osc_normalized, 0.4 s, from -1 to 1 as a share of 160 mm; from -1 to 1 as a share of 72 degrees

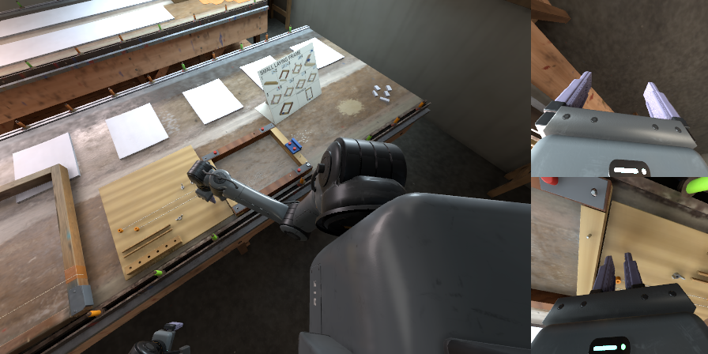R 428 -387 862, -1 0 -100, 38 93 0, 20. L 463 128 783, 0 0 -100, 0 100 0, 94. Base. Head -83 60. Camera 168 -66 1654, 6 -49 -87, -99 -12 0

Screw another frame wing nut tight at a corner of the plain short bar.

[0.471, 0.276, 0.004, 0.005, -0.001, 0.520, 0.57, 0.000, 0.000, 0.000, 0.000, 0.000, 0.000, -1.00, 0.000, 0.000, 0.000, 0.000, 0.000]
